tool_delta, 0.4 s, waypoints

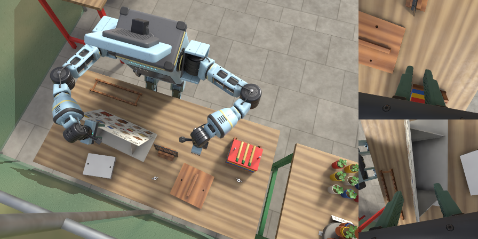R -450 1245 380, 23 92 30, -26 36 -90, 55. L 57 1316 306, -1 100 -1, 32 1 95, 20. Base. Camera 1540, -3 94 33, 100 3 0

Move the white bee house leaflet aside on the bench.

R502476499514530520501 L500500500 B500500500
